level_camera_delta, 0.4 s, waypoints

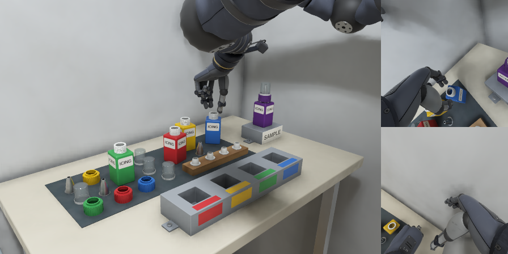R 35 60 957, 0 100 0, -70 0 72, 96, tips 15 -12 123, 21 106 124, 4 106 125, -13 107 122, -28 104 102. L 68 262 897, 0 100 -1, 52 -1 -85, 40, tips 15 -19 124, 23 -74 125, 7 -74 125, -10 -40 66, -22 -39 59. Camera 374, 0 34 94, 100 0 0

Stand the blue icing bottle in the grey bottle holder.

R500500500 L500503504501503500501t500500500i500500500m500500500r500500499l500500500
